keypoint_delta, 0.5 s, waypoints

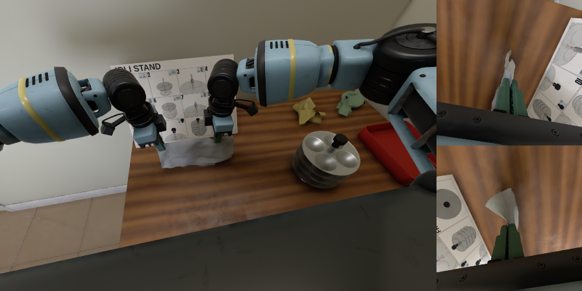R -4 431 348, -9 100 -1, 19 1 -98, 2. L -178 429 316, 10 99 3, -20 -1 98, 2. Base. Camera 562, 0 80 60, 100 0 0

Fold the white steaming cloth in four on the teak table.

R508539465497499508496501517 L507540464497498518499501509
